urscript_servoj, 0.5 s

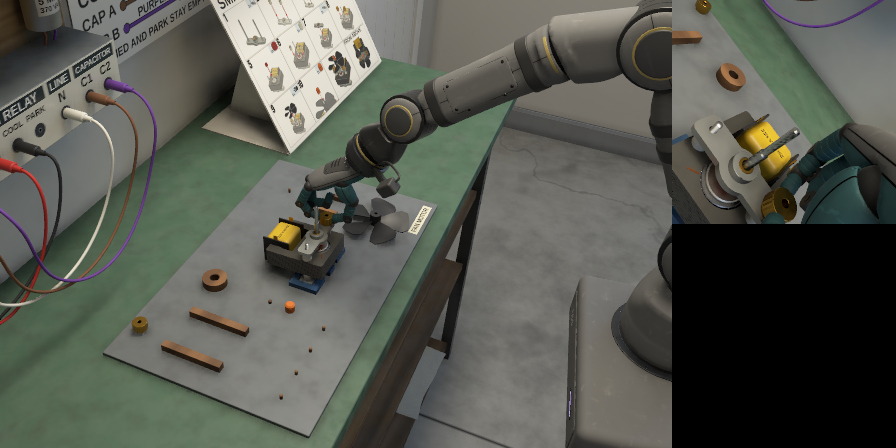R joints 20 21 10 107 15 17 -25, 550 -56 931, 0 1 -100, 100 2 0, 7, tips 14 25 90, 15 52 92, 6 37 58. Torso joints 531. Base. Camera 339 749 1608, 18 -75 -63, -96 -26 3
servoj([0.3405, 0.3744, 0.1771, 1.8616, 0.2538, 0.2923, -0.4358])
rq_move(232)
set_thumb([0.014, 0.025, 0.090])
set_index([0.015, 0.052, 0.092])
set_middle([0.006, 0.037, 0.058])
set_torso([0.531])
set_base([0.000, 0.000, 0.0000])

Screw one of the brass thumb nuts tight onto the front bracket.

servoj([-0.1441, 0.3658, -0.2884, 1.8901, 0.0194, 0.2633, 0.1596])
rq_move(255)
set_thumb([0.017, 0.042, 0.082])
set_index([0.019, 0.034, 0.081])
set_middle([0.006, 0.037, 0.054])
